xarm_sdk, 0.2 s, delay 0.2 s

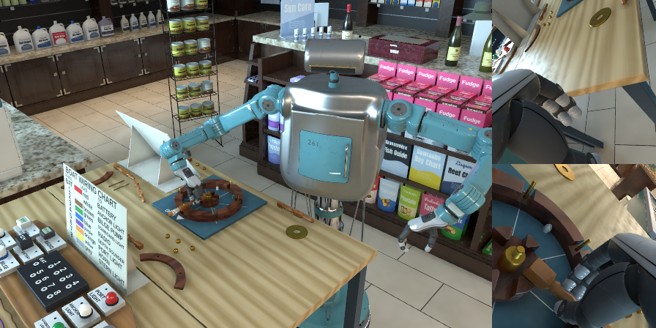R 356 -454 59, 3 -1 -100, 32 95 0, 12, tips 17 34 124, 21 61 125, 5 61 125. L 400 380 117, 1 0 -100, -27 96 -1, 49, tips 16 -15 124, 22 -78 125, 4 -79 125. Base. Camera 1591 383 991, -80 -39 -47, -42 90 -3
right.set_servo_cartesian([355.9, -453.5, 58.9, -179.9, 1.8, 161.4])
right.set_gripper_position(102)
right.move_thumb(16.6, 34.1, 124.1)
right.move_index(21.1, 60.6, 125.2)
right.move_middle(4.9, 60.7, 124.6)
left.set_servo_cartesian([400.2, 380.4, 117.1, -179.7, 0.5, -164.3])
left.set_gripper_position(430)
left.move_thumb(15.6, -14.9, 124.3)
left.move_index(21.5, -78.1, 125.5)
left.move_middle(4.4, -78.8, 125.2)
base.move(0.0, 0.0, 0.0)

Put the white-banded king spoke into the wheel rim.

right.set_servo_cartesian([355.9, -453.5, 56.8, -180.2, 2.3, 161.3])
right.set_gripper_position(0)
right.move_thumb(16.6, 43.1, 121.1)
right.move_index(21.1, 54.2, 123.3)
right.move_middle(4.1, 57.9, 123.9)
left.set_gripper_position(431)
left.move_thumb(15.7, -14.7, 124.3)
left.move_index(21.6, -78.0, 125.5)
left.move_middle(4.4, -78.9, 125.1)
base.move(-0.1, -0.1, 0.0)
